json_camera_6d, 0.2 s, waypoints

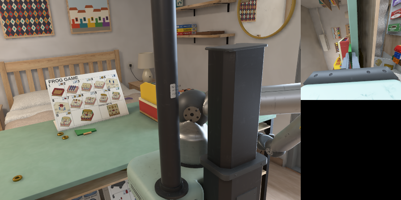R 407 143 1138, -46 -24 86, 6 95 30, 7. Base. Camera 502, -7 -95 -29
{"arm": {"position": [0.407, 0.143, 1.138], "rotation": [0.887, -0.189, 0.422, 0.062, 0.953, 0.297], "gripper": 0.007}, "base": [0.000, 0.000, 0.000]}

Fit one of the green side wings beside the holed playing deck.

{"arm": {"position": [0.405, 0.120, 1.132], "rotation": [0.885, -0.208, 0.416, 0.086, 0.952, 0.293], "gripper": 0.000}, "base": [0.000, 0.000, 0.000]}
